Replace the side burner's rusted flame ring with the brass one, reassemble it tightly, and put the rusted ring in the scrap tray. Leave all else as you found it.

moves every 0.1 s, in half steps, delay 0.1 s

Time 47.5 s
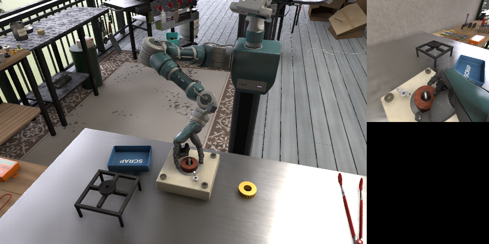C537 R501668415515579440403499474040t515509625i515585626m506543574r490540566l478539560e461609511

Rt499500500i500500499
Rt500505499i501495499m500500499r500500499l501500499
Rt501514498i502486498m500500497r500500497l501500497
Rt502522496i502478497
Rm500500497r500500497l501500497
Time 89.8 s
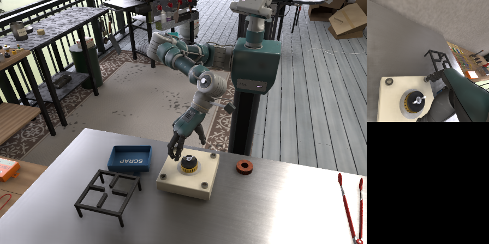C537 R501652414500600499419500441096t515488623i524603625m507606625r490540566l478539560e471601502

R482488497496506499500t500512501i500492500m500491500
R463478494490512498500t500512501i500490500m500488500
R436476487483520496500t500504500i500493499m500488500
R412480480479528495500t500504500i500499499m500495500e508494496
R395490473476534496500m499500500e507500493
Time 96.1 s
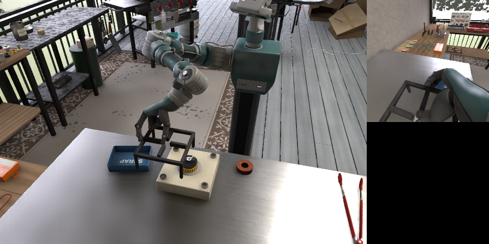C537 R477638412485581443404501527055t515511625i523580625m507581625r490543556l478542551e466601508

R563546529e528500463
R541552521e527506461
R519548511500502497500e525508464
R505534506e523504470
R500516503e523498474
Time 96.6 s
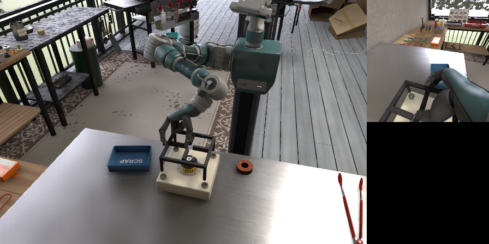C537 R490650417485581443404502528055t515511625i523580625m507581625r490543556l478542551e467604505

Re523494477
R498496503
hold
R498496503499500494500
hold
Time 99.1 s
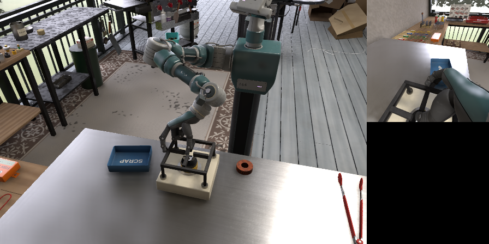C537 R490656418488581443404504527062t516507625i524584625m506583625r490543556l478542551e466607505

R498480503t499495500i500507500m500507500r500499504l500499503
R499462502t499499500i500503500m500502500l501499506
R499456502t500502500i500499500r500497504e529468483
R498462503t500502500r500498504l501499504e531466483
R498478503l500500502e528478481
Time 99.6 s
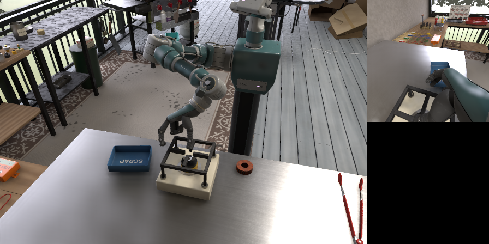C537 R490647418488581443404504527073t515502624i524590625m507590625r490540563l479539558e467602507

Rt500501500r500500502l500500501
Rr500500502
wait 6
Ri500501500m500499500
Rt500496501i498505501m499488498
Rt500491500i495510500m498468483
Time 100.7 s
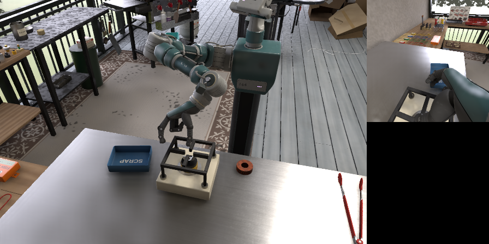C537 R490647418488581443404504527072t515503624i524591625m506589625r490540566l479539559e467602507

Rt500487499i493512499m499457461
Rt500489498i494509498m501470456
Rm501487470
hold
Rm500499496
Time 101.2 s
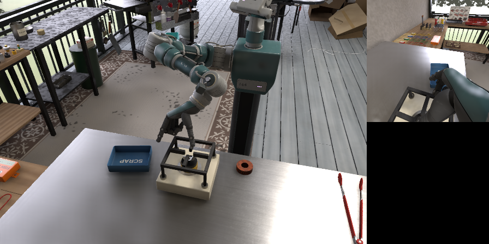C537 R490647418488581443404504527071t515489623i516605624m506544579r490540566l479539559e467602507

hold
R502494504500496500500t500511502i499495502
R514480505500490500500t500517502i499489502
R536470508500484500500t500515501i500489501
R565468509502476501500t500509500i500488500
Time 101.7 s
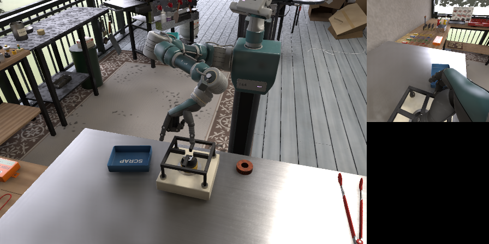C537 R494643418492581442402504520051t515503625i515595626m506543575r490540566l479539559e467600508

R586476509500468503500i500497500e544470468
R601492509500464503500i500496500e550470464
R607512511500464503500t500505500i500497500m500500499e552480456
R605528510502464501500t500500499i500499500e553490449
R601544509500462500500t500502500i500498500e552500446
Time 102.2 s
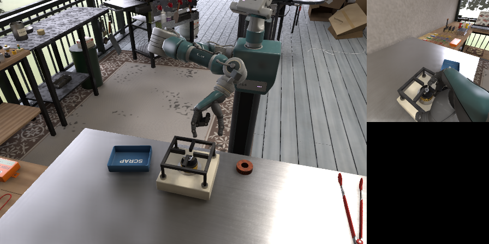C537 R522642421508582443401502488042t515508624i515588626m506543574r490540566l479539559e473597503

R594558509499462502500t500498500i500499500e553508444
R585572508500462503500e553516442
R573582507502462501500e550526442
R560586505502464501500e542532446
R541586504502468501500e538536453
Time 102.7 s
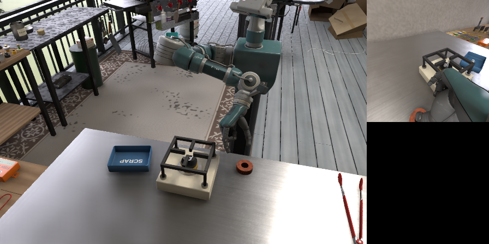C537 R546662423525583450411500454043t515507624i515587626m506543574r490540566l479539559e478604494

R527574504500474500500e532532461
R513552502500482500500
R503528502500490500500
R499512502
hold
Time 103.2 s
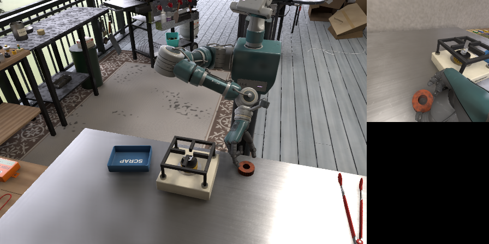C537 R550674423532583455419500442043t515507624i515587626m506543574r490540566l479539559e478610491

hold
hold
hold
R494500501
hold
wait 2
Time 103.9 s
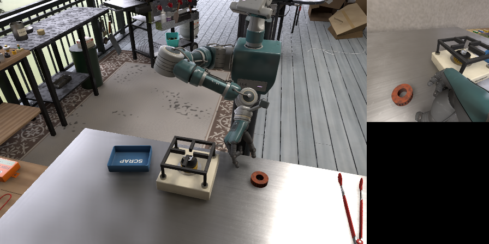C537 R550674423532583455419500442043t515507624i515587626m506543574r490540566l479539559e478610491

R509494487499498502500
R519488469499496502500
R533492450500494500500
R539500440500494500500e577502449
R535510449498494499500e574504454
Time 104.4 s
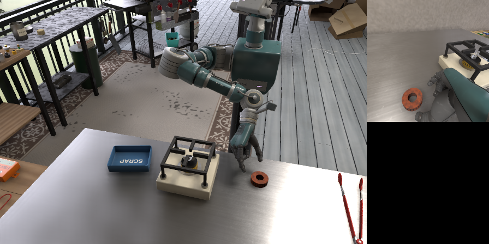C537 R556672414533583456421500439043t515507624i515587626m506543574r490540566l479539559e482610488

R522514469
R506510487
R500504497
hold
hold
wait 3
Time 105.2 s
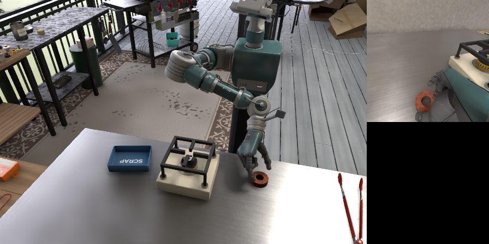C537 R561674408534583456422499438043t515507624i515587626m506543574r490540566l479539559e488612484

hold
R498514503
R498528503e529528476
R497534505e527538475
R495528504e529534476
R498516503e529520479
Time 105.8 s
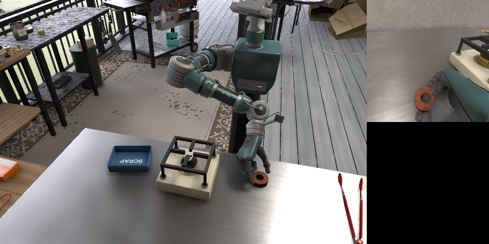C537 R560680408534583456422499438043t515507624i515587626m506543574r490540566l479539559e487618482

hold
hold
Rt500502500i500498500
R496502502t500508500i500493500
Rt500511500i500489500
Rt500501500i500497500
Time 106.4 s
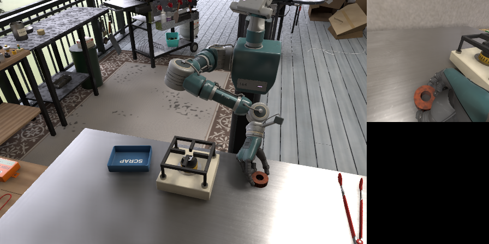C537 R560681408534583456422499438036t515511624i515582626m506543574r490540566l479539559e487619482

Rt500504500i500495500l500500499
Rt500513498i501487498m500500497r500501498l500500498
Rt501522496i502478496r500500497l501500497
Rm501500497r500500497
Rt502524495i502476495m501500497r500500497l501501497
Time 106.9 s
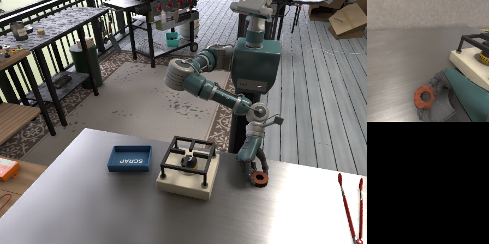C537 R560681408534583456422500438031t515515624i515579625m506543571r490540563l479539557e487619482

Rm500500497r500500497
Rm500500497r500500497l500500498
Ri503476495m500500497r500500497l500500498
hold
R496498502m500500497r500501498l500501498
R491480503
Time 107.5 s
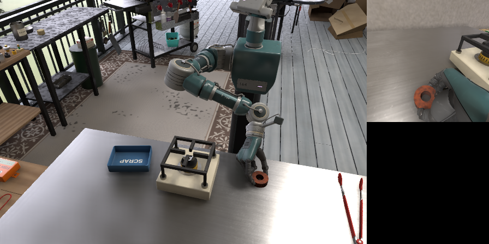C537 R560681408534583456422499438030t515516624i515579625m507543566r491540558l479540553e487619482

R482458505
R466432510m500501498r499501499l500501499
R449414513e492446521
R431406518
R417410521m500501500r500501499
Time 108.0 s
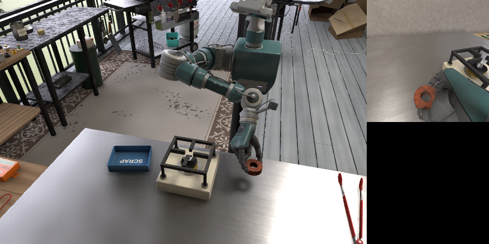C537 R552665410534583456422499438031t515516624i515579625m507544563r490541557l478542551e481612488

R404422523500502500500
R395432522e465472551
R388446524e464480555
R384458527e463490557
R380470529e466500556
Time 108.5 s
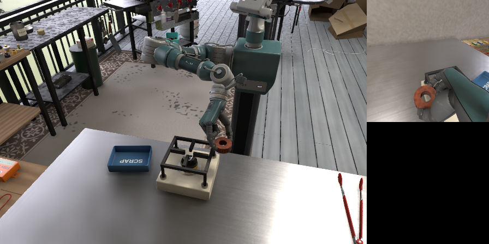C537 R522645416534583456421499439031t515516624i515579625m506545563r490542556l478542551e460607514

R377480529e468508556
R376490528500502500500e472514554
R376500528e477516550
R376510528e481516548
R379520528
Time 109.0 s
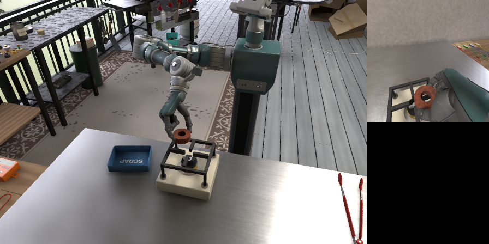C537 R488643423533583456421499439031t515516624i515579625m506545563r490542556l478542551e448615536

R381530527500502500500
R384542527
R388554524499502502500
R396566523
R416574519e498512513
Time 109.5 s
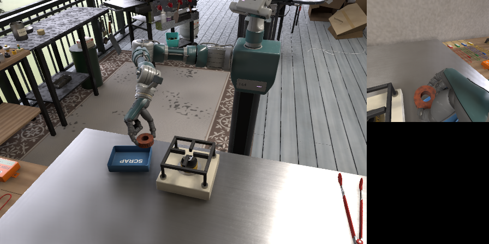C537 R460654429532583455420499440031t515516624i515579625m506545563r490542556l478542551e445623549

R435574516
R459560510
R478544507
R491522503
hold
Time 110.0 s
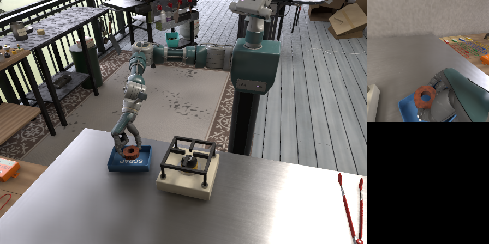C537 R447670431532583455420499440031t515516624i515579625m506545563r490542556l478542551e444629554

hold
hold
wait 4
R499508502501502498500
R499516502
R498524503500502497500
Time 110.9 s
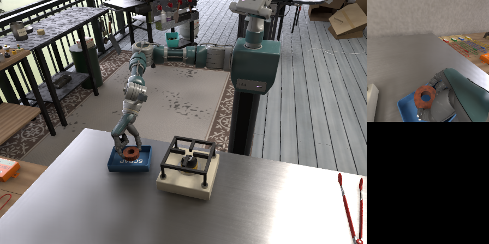C537 R448670431532583455419499441031t515516624i515579625m506545563r490542556l478542551e444629554

R498528503
R496530502
R497528500
R497526500
R499522502
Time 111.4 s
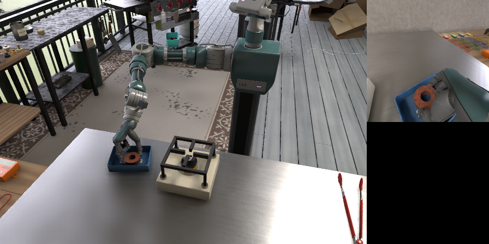C537 R448678431533583454419500442031t515516624i515579625m506545563r490542556l478542551e444631553

R498514503
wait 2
Rt501512499i501488499
R497500500t501500500i500499500
Rt500499500i500501500
Rt500499500i500501500
Rt500499500i500502500
R499498502t500498500i500502500
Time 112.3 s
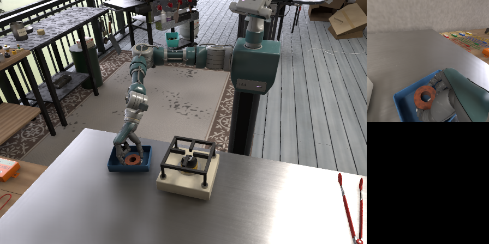C537 R448680432533583454419500442035t515513624i515581626m506545563r490542556l478542551e444631553

R499482502t500495500i500504500m500499504r500500503l500498502
R498464503t500496500i500503500m500499506r500499504l501497503
R497450505t500498500m500500506r500497505l500498505
R493442507t500497500i500503500m500500506r500499505
R485434519t500492500i500508500m500499505r500500504l500500502e501478508
